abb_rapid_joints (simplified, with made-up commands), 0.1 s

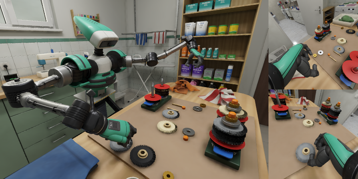R joints 80 82 -71 86 127 -70 -31, 481 -381 64, -24 34 -91, 82 58 0, 24, tips 16 20 107, 16 74 108, 6 44 74, -10 40 66, -21 39 59. L joints 95 33 -44 48 91 -91 -10, 645 222 230, -23 -36 -91, -83 55 -1, 24, tips 16 -20 107, 16 -74 108, 6 -43 74, -10 -40 66, -21 -39 60. Torso joints 216. Base. Camera 734 -709 413, -46 82 -35, 88 48 -3
T_ROB_R: MoveAbsJ [80.0,82.4,-71.4,86.0,127.3,-70.1,-31.2], v10, fine, tool0;
T_ROB_R: g_MoveTo 23.8;
T_ROB_R: Set_thumb [16.4,20.0,106.5];
T_ROB_R: Set_index [16.3,74.0,108.1];
T_ROB_R: Set_middle [6.4,43.5,73.8];
T_ROB_R: Set_ring [-9.5,40.4,65.8];
T_ROB_R: Set_little [-20.9,38.9,59.4];
T_ROB_L: MoveAbsJ [95.3,32.9,-43.9,48.5,91.2,-91.1,-10.4], v10, fine, tool0;
T_ROB_L: g_MoveTo 23.5;
T_ROB_L: Set_thumb [16.2,-20.0,106.7];
T_ROB_L: Set_index [16.4,-73.6,107.9];
T_ROB_L: Set_middle [6.4,-43.4,73.8];
T_ROB_L: Set_ring [-9.7,-40.0,65.9];
T_ROB_L: Set_little [-21.3,-38.8,59.9];
Set_torso [216.1];
Set_base [0.0,0.0,0.0];

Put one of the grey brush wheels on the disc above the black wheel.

T_ROB_R: MoveAbsJ [78.6,83.8,-72.0,89.2,127.5,-67.4,-30.9], v150, fine, tool0;
T_ROB_R: g_MoveTo 24.0;
T_ROB_R: Set_thumb [16.4,19.4,106.6];
T_ROB_R: Set_index [16.0,74.5,108.0];
T_ROB_R: Set_middle [6.4,43.5,73.9];
T_ROB_R: Set_ring [-9.6,40.3,65.6];
T_ROB_R: Set_little [-21.0,39.0,59.7];
T_ROB_L: g_MoveTo 23.8;
T_ROB_L: Set_thumb [16.7,-19.7,106.7];
T_ROB_L: Set_index [16.2,-73.7,107.9];
T_ROB_L: Set_middle [6.4,-43.3,73.9];
T_ROB_L: Set_ring [-9.7,-40.0,66.0];
T_ROB_L: Set_little [-21.1,-38.9,60.0];
Set_base [0.1,0.1,0.0];
